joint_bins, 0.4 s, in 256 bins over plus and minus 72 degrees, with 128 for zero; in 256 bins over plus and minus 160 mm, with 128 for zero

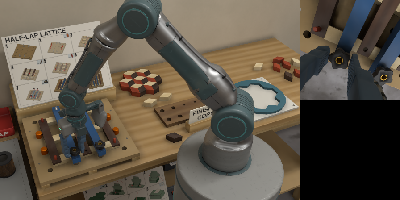R joints -53 39 111 -1 29 -134, 341 410 98, 1 0 -100, 14 -99 0, 40. Torso joints 298. Base. Camera -655 604 1077, 72 -34 -60, -41 -91 2

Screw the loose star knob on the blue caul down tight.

125 128 129 128 128 216 89 128 128 128 128
